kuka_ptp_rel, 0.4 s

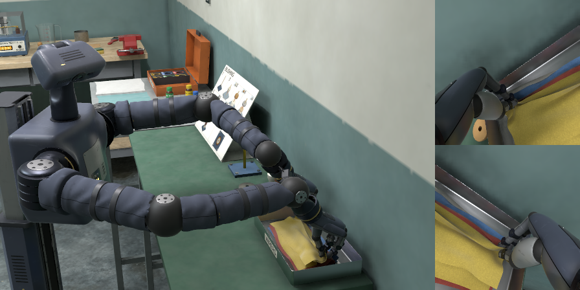R joints 86 18 -85 48 80 -54 12, 755 -108 48, -2 3 -100, 93 36 -1, 0, tips 15 36 125, 24 48 125, 6 50 126, -10 43 56, -22 41 51. L joints 96 16 -106 70 64 -69 84, 699 87 44, 0 -4 -100, -94 -35 1, 0, tips 15 -44 124, 24 -45 124, 6 -50 126, -10 -43 56, -22 -42 51. Torso joints 617. Base. Camera 660 -1355 843, -13 92 -37, 99 13 -2

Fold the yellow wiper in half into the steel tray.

R: PTP_REL {A1 -0.20, A2 0.09, A3 -0.05, A4 0.23, A5 -0.18, A6 0.17, A7 0.20}
L: PTP_REL {A1 -0.22, A2 -0.13, A3 -0.03, A4 -0.18, A5 -0.13, A6 0.12, A7 0.06}
